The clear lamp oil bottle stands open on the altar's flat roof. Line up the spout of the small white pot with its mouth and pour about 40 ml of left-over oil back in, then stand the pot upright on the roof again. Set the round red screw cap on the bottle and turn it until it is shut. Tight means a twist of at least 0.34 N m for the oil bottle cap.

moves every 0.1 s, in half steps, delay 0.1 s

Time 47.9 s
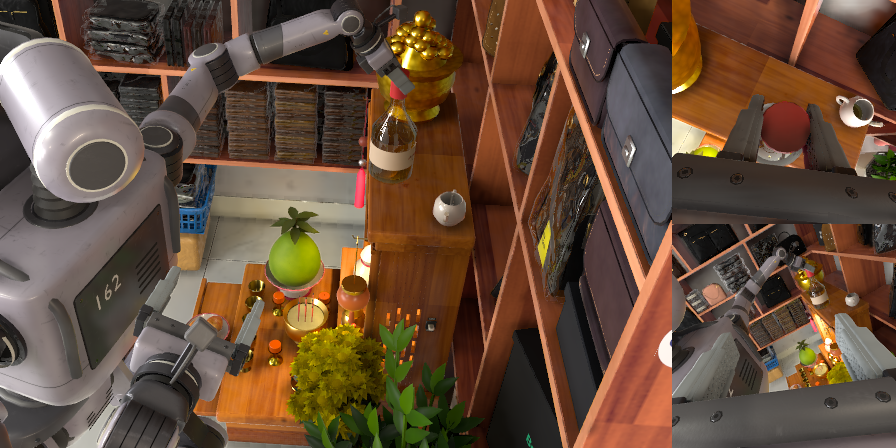C540 R472662409521507598594527478094e426720342 L546709616564576513522499402040e444690591

hold
hold
L500502500500500500535
L497500501
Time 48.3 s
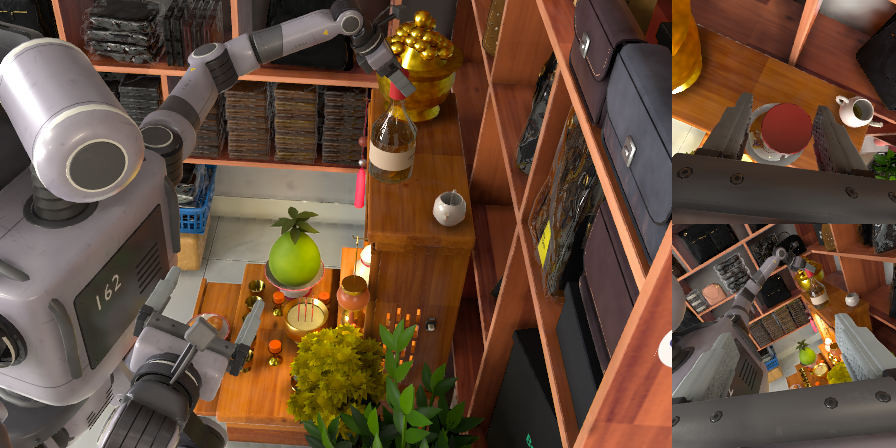C540 R472662409521507598594527478094e426720342 L546709616564576513522499402074e444690591

L494498501
L486482500
L476464497
L464448489500498500500
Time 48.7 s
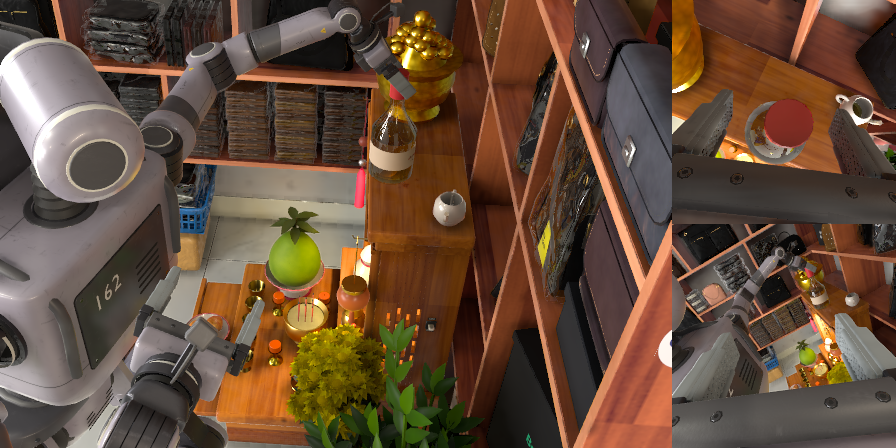C540 R472662409521507598594527478094e426720342 L544708616564576513521499402094e443690591

L453440480500496500500
L442448468500488500500
L435466457501480498500e445498505
L440482456501478498500
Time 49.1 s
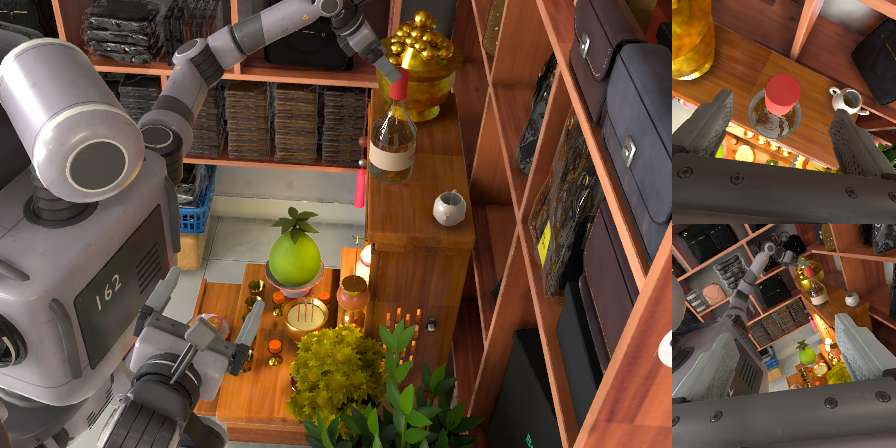C540 R472662409520507598594527478094e426720342 L533696611563576518527500404094e437689592

L452490460501482498500
L466496472501486498500
L478498482500492500500
L489500491499496502500
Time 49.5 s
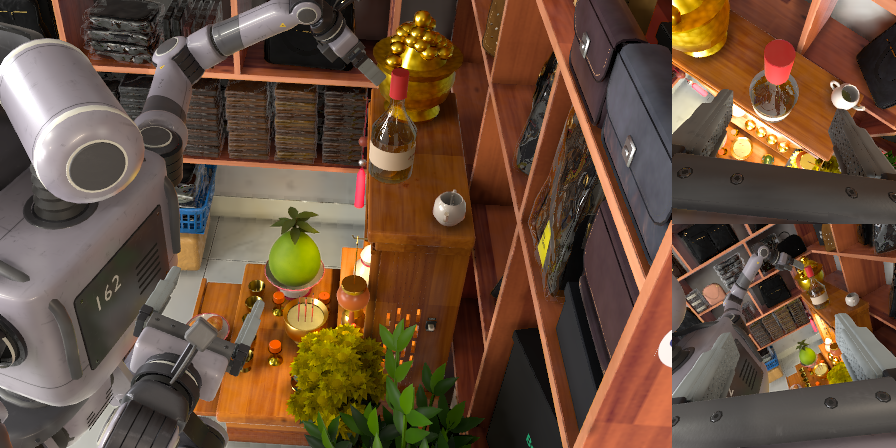C540 R472662409520507598594527478094e426720342 L524694604562574527539500408094e427688592

hold
L500500500500500500500
hold
hold
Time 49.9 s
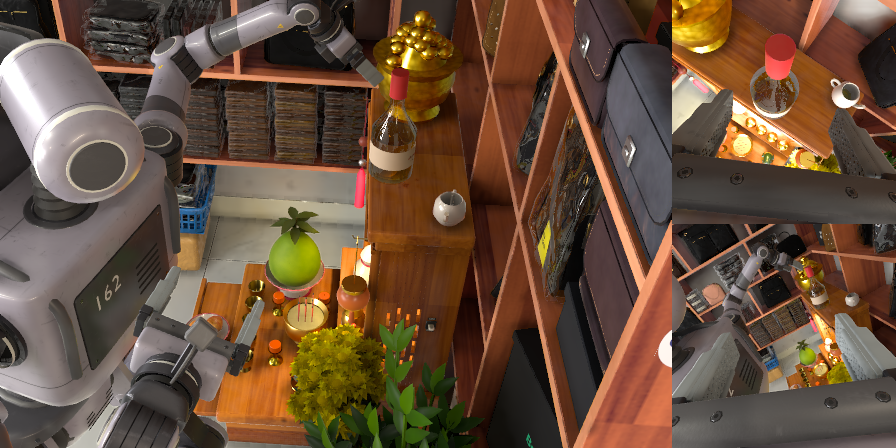C540 R472662409520507598594527478094e426720342 L523694603561575527540500408094e426688592

hold
L501500498
hold
hold
